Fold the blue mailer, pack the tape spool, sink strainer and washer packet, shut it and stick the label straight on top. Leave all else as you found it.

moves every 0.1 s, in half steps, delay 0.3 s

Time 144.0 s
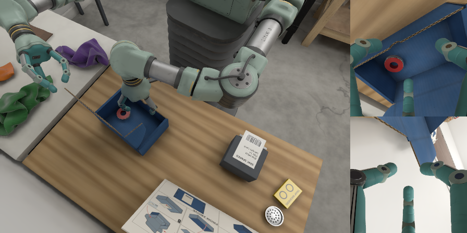C565 R412613333555532423558419508040t500472646i524514646m476514646e410610441 L472654337499600500578500437086t500551647i544475646m456474646e540600319

L607498424
L604498423
L602496423500502500500
L591496427500514500500
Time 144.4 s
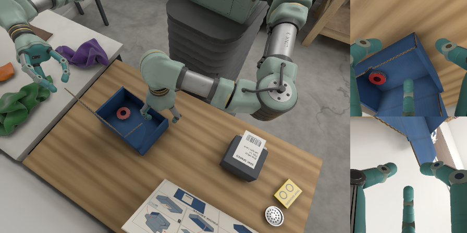C565 R412613333555532423558419508040t500472646i524514646m476514646e410610441 L491654327500600500578500437086t500551647i544475646m456474646e560600311

L580494431500528500500
L568494435500540500500
L565494439499544498500
L561494440499546498500
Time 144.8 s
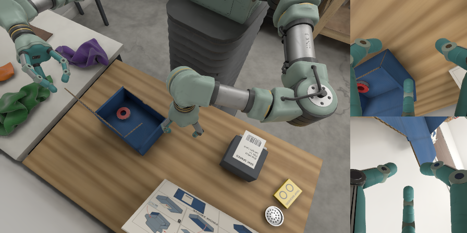C565 R412613333555532423558419508040t500472646i524514646m476514646e410610441 L507654314499600500573500432086t500551647i544475646m456474646e578598308

L561494440500546500500
L561494440500546500500
L561494440500546500500
L561494440498546501500
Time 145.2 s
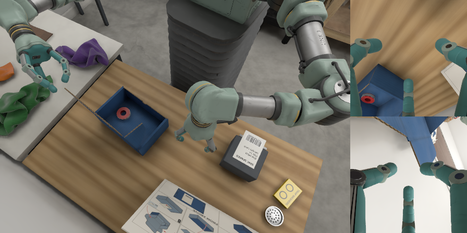C565 R412613333555532423558419508040t500472646i524514646m476514646e410610441 L518653303500600500553500415086t500551647i544475646m456474646e588594307

L561494440498546501500
L561494440498546501500
L559494441500546500500
L559494441500546500500
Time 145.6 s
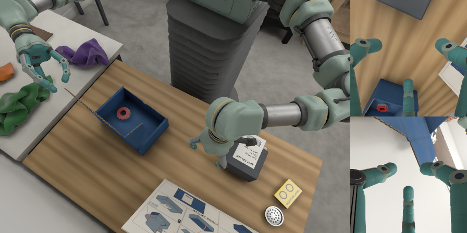C565 R412613333555532423558419508040t500472646i524514646m476514646e410610441 L528653293500600500528500404086t500551647i544475646m456474646e598592308

L559494441500546500500
L561494440499546498500
L561494440499546498500
L559494441498546501500
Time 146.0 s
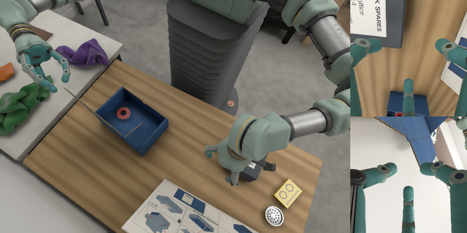C565 R413613333555532423558419508040t500472646i524514646m476514646e410610441 L539652282499600501501501400086t500551647i544475646m456474646e604589310

L559492441498546501500
L561494440498546501500
L559492441500546500500
L559494441500546500500
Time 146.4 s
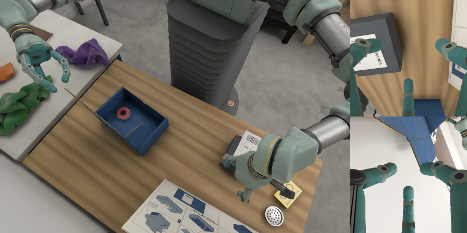C565 R413613333555532423558419508040t500472646i524514646m476514646e410610441 L549652272500600500474500403086t500551647i544475646m456474646e608588311

L559496441499544498500
L563504439497540499500
L568516440498532501500
L570536441498520501500
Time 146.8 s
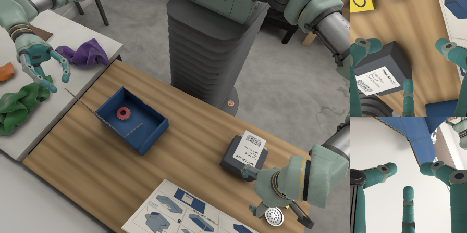C565 R413613333555532423558419508040t500472646i524514646m476514646e410610441 L559651261500600501450501414086t500551647i544475646m456474646e610586311

L569554444500510500500
L556566455
L540568469
L522548486
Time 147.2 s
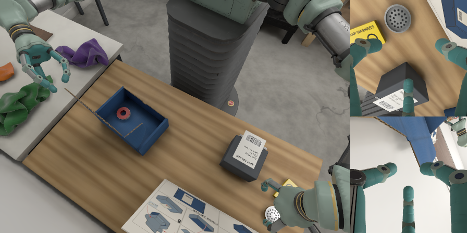C565 R413613333555532423558419508040t500472646i524514646m476514646e410610441 L571656251500600500437500422086t500551647i544475646m456474646e608589311

L509524497
hold
hold
hold
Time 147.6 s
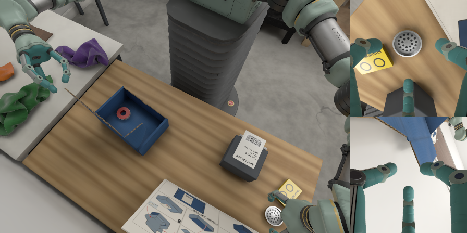C565 R413613333555532423558419508040t500472646i524514646m476514646e410610441 L577666246500600501437500422086t500551647i544475646m456474646e605594310

hold
hold
L499496504
L498496505
L498496505
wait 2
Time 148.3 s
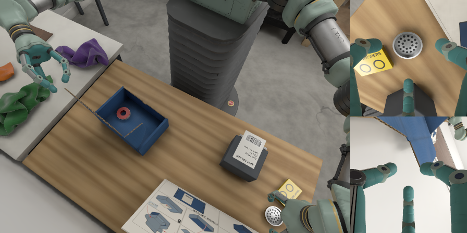C565 R413613333555532423558419508040t500472646i524514646m476514646e410610441 L577666246500600500437500422086t500551647i544475646m456474646e605594310

hold
L502516506t500495500i495503500m505503500
L506536506
L506548506t500495500
L506546504t500495500i496503500m504503500
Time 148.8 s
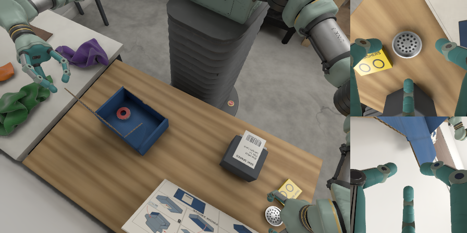C565 R413613333555532423558419508040t500472646i524514646m476514646e410610441 L576666246500600500437500422085t500551647i544475646m456474646e605595310

L501540504t500495500i496503500m504503500
L502536506t500495500i496502500m504502500
L501522504t500495500i496502500m504502500
L499510504t500495500i496502500m504502500
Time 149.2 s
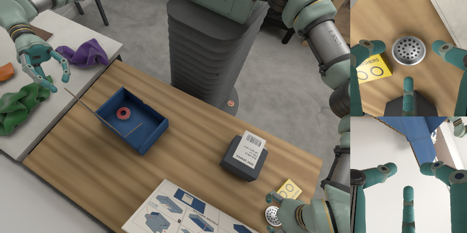C565 R413613333555532423558419508040t500472646i524514646m476514646e410610441 L577674247500600501437500422073t500545647i538478646m461478646e604599310

Lt500495500i496502500m504502500
Lt500495500i496502500m504502500
Lt500495500i496502500m504502500
Lt500495500i496502500m504502500
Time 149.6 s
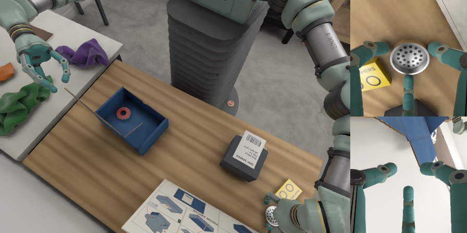C565 R413613333555532423558419508040t500472646i524514646m476514646e410610441 L577679247500600500437500422062t500539647i534480646m466480646e604601310

Lt500501500i501500500m504502500
Lt500498499i498502499m502501499
Lt500494498i493505498m506504498
Lt500489497i487507497m510506497
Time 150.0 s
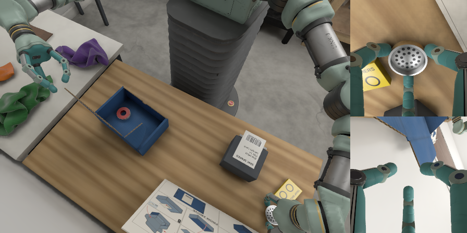C565 R413613333555532423558419508040t500472646i524514646m476514646e410610441 L577679247500600500437500422055t500535647i532482646m470482646e604601310

L501496504t500489497i486507496m512507496
hold
Li488508496
hold
L501496504
hold
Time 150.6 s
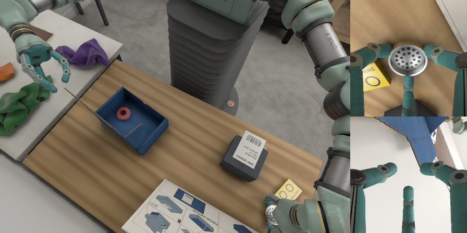C565 R413613333555532423558419508040t500472646i524514646m476514646e410610441 L577679247500600500437500422052t500533646i530482646m470483646e604601310

hold
L500468506
L498438507
L493404511500496500500
L487390517500490500500
L469390532500480500500
L454400548500474500500
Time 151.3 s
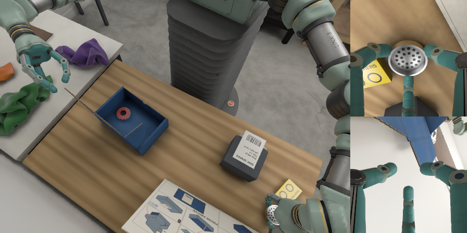C565 R413613333555532423558419508040t500472646i524514646m476514646e410610441 L577673247500600500437500422052t500533646i530482646m470483646e607597311

L433424568500468500500
L423446581500468500500
L411470591500470500500
L408486592502472499500
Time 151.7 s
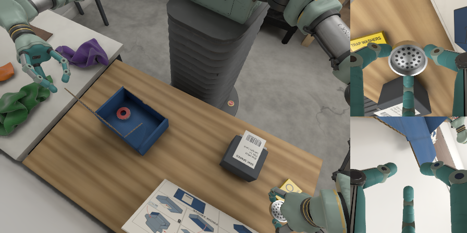C565 R413613333555532423558419508040t500472646i524514646m476514646e410610441 L571656253500600500446500416052t500533646i530482646m470483646e611588312

L405498596502474499500
L405502596502476499500
L405502598500476500500
L406500595501476502500
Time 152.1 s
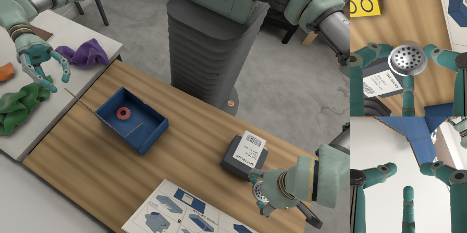C565 R413613333555532423558419508040t500472646i524514646m476514646e410610441 L556651267500600500462500407052t500533646i530482646m470483646e611587312

L405500596501476502500
L406502595501476502500
L405502596500476500500
L406502595500476500500
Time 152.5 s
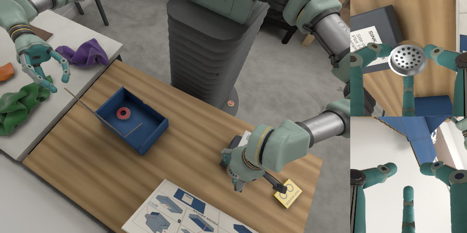C565 R413613333555532423558419508040t500472646i524514646m476514646e410609441 L540651283500600500476500403052t500533646i530482646m470483646e604589310

L405502597502476499500
L406500595501476502500
L406500595501476502500
L406500593501476502500
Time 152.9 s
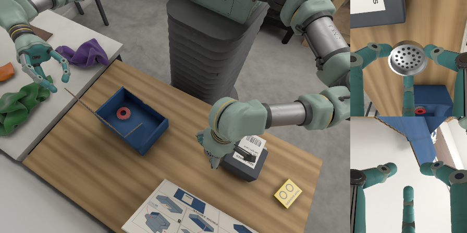C565 R412613333555532423558419508040t500472646i524514646m476514646e410609441 L523652298500600500490500401052t500533646i530482646m470483646e591591308

L403500590500474500500
L400500589500470500500
L399500585500468500500
L396500584501466502500
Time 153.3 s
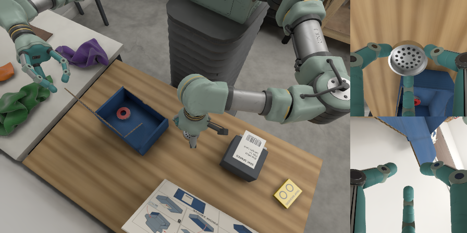C565 R412613333555532423558419508040t500472646i524514646m476514646e410609441 L506653314500600500504500400052t500533646i530482646m470483646e574594308

L396500577501468502500
L395500569501468502500
L397502543500476500500
L395506516500484500500
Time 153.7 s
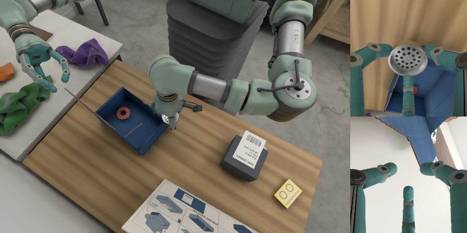C565 R412613333555532423558419508040t500472646i524514646m476514646e410610441 L488653328500600500523500403052t500533646i530482646m470483646e554596312

L393510485
L393512468
L400516459
L412526461
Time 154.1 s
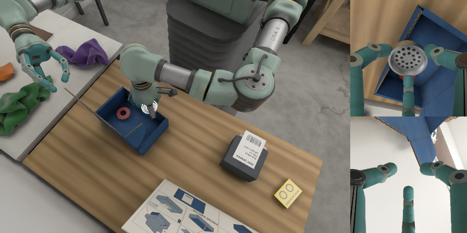C565 R412613333555532423558419508040t500472646i524514646m476514646e410610441 L469654335501600500536500407052t500533646i530482646m470483646e536597320

L439546471
L464566481
L485578488
L495580493
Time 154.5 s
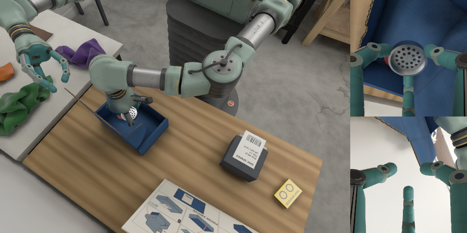C565 R412613333555532423558419508040t500472646i524514646m476514646e410609441 L452658328501600501536500407052t500533646i530482646m470483646e521597331

L503570497
L504556501
L504532501
hold
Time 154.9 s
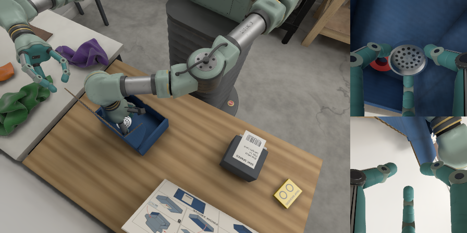C565 R412613333555532423558419508040t500472646i524514646m476514646e410609441 L448671326501600500536500407052t500533646i530482646m470483646e518606336

hold
hold
hold
hold
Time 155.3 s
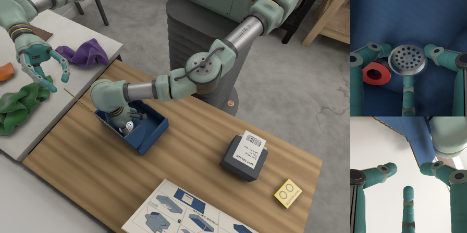C565 R412613333555532423558419508040t500472646i524514646m476514646e410609441 L448678326500600500536500407052t500533646i530482646m470483646e518608337

L506496500
L508498499
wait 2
L504496501
hold
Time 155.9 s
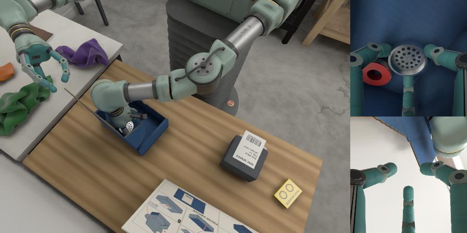C565 R412613333555532423558419508040t500472646i524514646m476514646e410610441 L449678326500600500536500407052t500533646i530482646m470483646e518608337

hold
Lt500495498i493505498m506504498
L504492501t500499500i499500500m501500500
L504490501t500501500i501499500m499499500
L504482501t500502500i502499500m498498500
L505456502t500504500i503498500m497498500
L508424506t500508500i506497500m494497500
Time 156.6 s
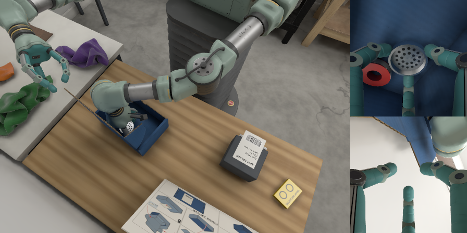C565 R412613333555532423558419508040t500472646i524514646m476514646e410610441 L449677326500600500536500407054t500534646i531482646m470482646e518608336

L513404508t500515500i513493500m487493500
L524404513t500521500i519490500m481490500
L546422522t500517500i515492500
L573444531e563486446
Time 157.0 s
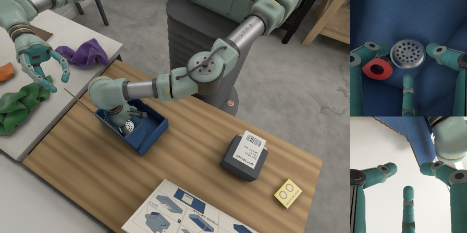C565 R412613333555532423558419508040t500472646i524514646m476514646e410610441 L449670326500600500536500407065t500540646i535479646m466480646e520602333

L600464541
L613476543m499499500
L618482534
L616486516
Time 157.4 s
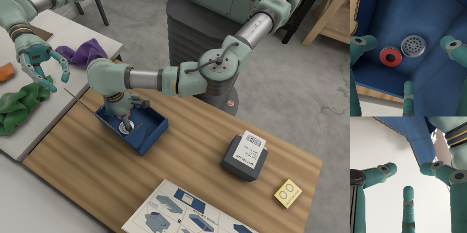C565 R412613333555532423558419508040t500472646i524514646m476514646e410609441 L457657330500600500536500407102t500559647i551471647m449471646e530597324

L613490483
L609494455
L606498435
L605498426
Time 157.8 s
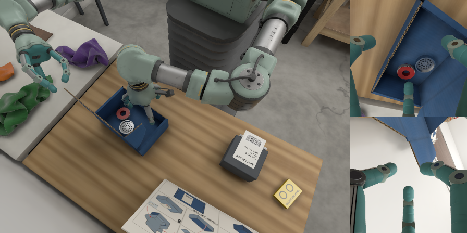C565 R412613333555532423558419508040t500472646i524514646m476514646e410609441 L476654335500600500536500407103t500560647i552470647m448470646e547598315

L605498424
L607496424
L608496428500496500500
L611494431500490500500
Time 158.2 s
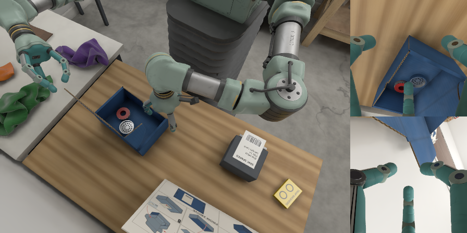C565 R412613333555532423558419508040t500472646i524514646m476514646e410609441 L494654324500600500536500407103t500560647i552470647m448470646e566597309

L613494434500486500500
L613492436500484500500
L611492437499486498500
L611492437499486498500
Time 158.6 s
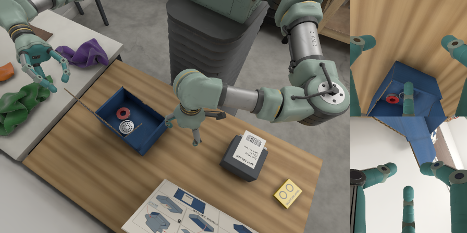C565 R412613333555532423558419508040t500472646i524514646m476514646e410609441 L513654312500600500539500408103t500560647i552470647m448470646e586596307

L611492437499486498500
L614492438500484500500
L614492438500484500500
L614492438500486500500
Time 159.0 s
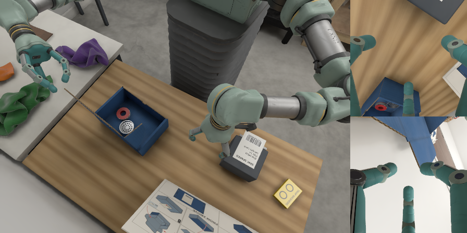C565 R412613333555532423558419508040t500472646i524514646m476514646e410609441 L532653301500600500547500412103t500560647i552470647m448470646e604594310

L611492437500486500500
L611492437500486500500
L611492437499484498500
L609494438499486498500
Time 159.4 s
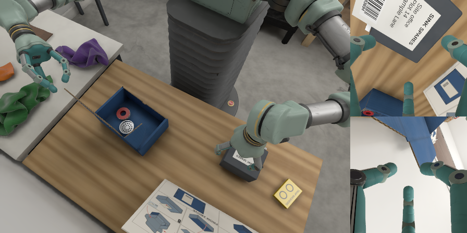C565 R413613333555532423558419508040t500472646i524514646m476514646e410609441 L552652290500600500555501416103t500560647i552470647m448470646e620593315

L608504438497488499500
L601518438498490501500
L591536440
L577552443
